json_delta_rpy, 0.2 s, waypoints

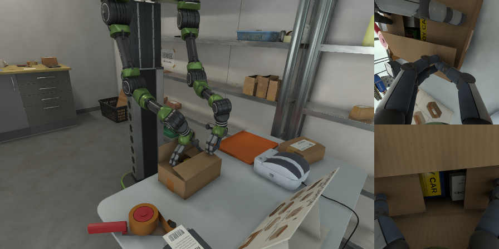R 547 -60 95, 11 2 -99, 21 -98 1, 126, tips 0 -102 127, 12 101 129, -12 101 129. L 603 43 134, 12 -51 -85, -18 83 -53, 0, tips 0 6 144, 12 -3 146, -12 -3 146. Base. Camera 1298 -577 666, -76 52 -39, 55 84 4

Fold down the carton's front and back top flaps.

{"right": {"position": {"x": 0.1, "y": -0.3, "z": -5.9}, "rotation": {"roll": -1.1, "pitch": -0.1, "yaw": -0.5}, "index": {"index_x": 0.0, "index_y": -0.5, "index_z": -0.1}, "middle": {"middle_x": 0.0, "middle_y": -1.2, "middle_z": 0.5}}, "left": {"position": {"x": -4.6, "y": -1.8, "z": -15.8}, "rotation": {"roll": 0.0, "pitch": 0.2, "yaw": 0.0}, "thumb": {"thumb_x": 0.0, "thumb_y": -4.0, "thumb_z": -1.0}, "index": {"index_x": 0.0, "index_y": 4.0, "index_z": -2.0}, "middle": {"middle_x": 0.0, "middle_y": 3.0, "middle_z": -2.0}}, "base": {"forward": 0.1, "left": 0.1, "turn_left": 0.0}}
